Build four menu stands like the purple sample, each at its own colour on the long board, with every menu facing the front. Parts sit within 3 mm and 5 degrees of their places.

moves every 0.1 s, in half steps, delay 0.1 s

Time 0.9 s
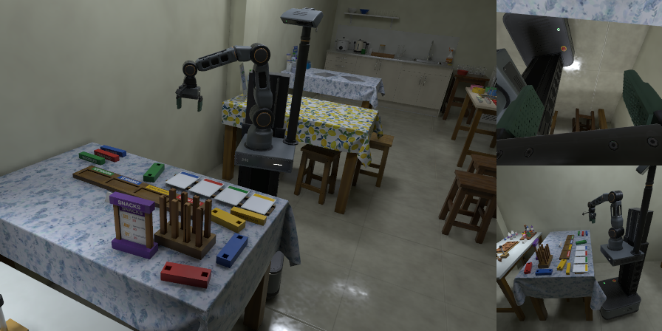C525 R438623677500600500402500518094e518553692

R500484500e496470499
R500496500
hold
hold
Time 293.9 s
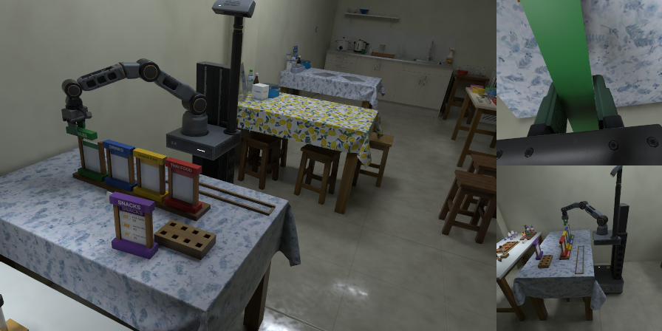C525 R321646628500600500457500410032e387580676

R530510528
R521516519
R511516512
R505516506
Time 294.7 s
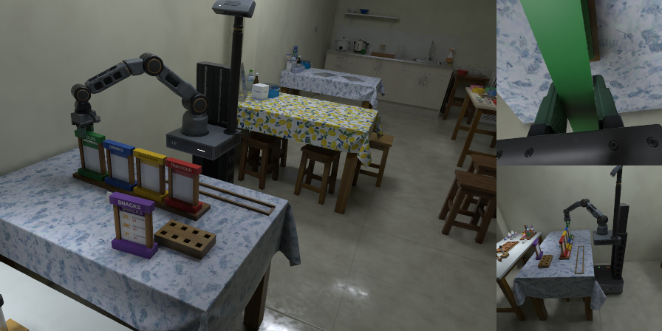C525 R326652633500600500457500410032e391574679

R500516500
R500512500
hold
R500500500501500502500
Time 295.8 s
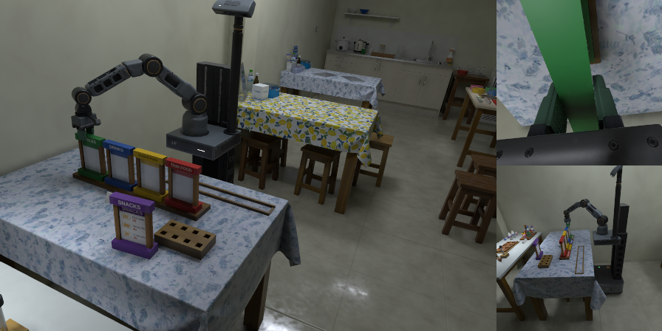C525 R326655633500600500457500410037e391575678

hold
hold
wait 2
R500482500
R500458500500500500526
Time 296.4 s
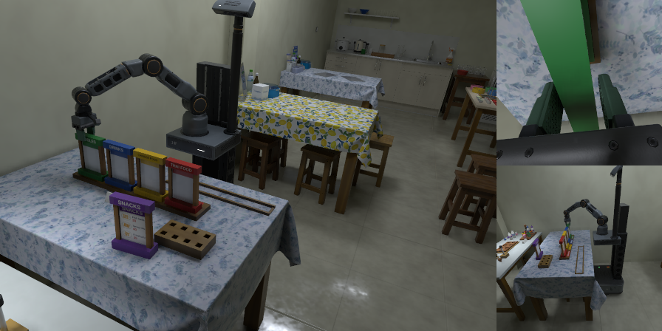C525 R326655633500600500457500410044e391574679

R500428500
R500414500
R500422500
R500446500
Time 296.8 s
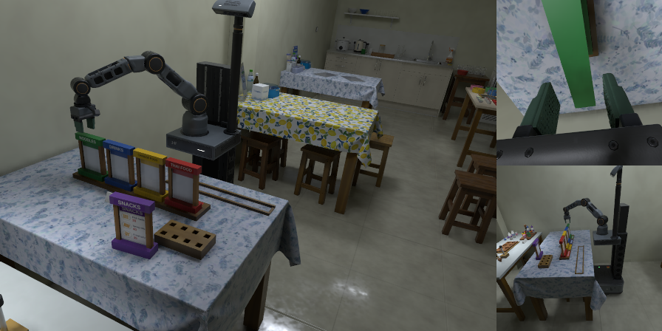C525 R326642633500600500457500410057e393571680

R500474500
R500492500
hold
hold
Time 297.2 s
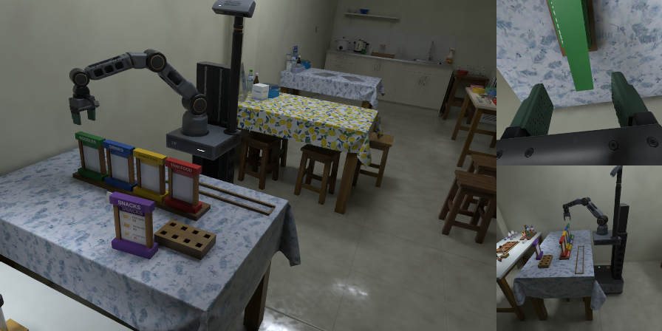C525 R326635633500600500457500410070e394570681

hold
hold
hold
hold
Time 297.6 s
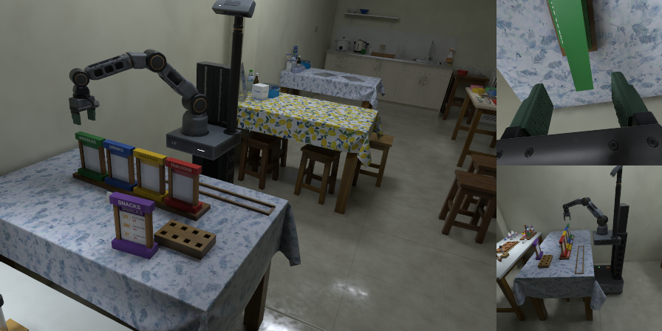C525 R326635633500600500457500410070e394570681

hold
hold
hold
hold
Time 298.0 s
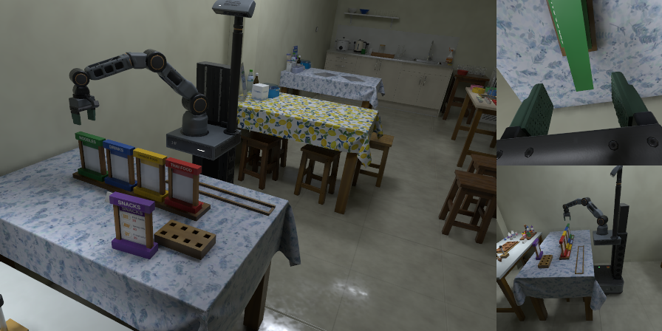C525 R326635633500600500457500410070e394570681

done
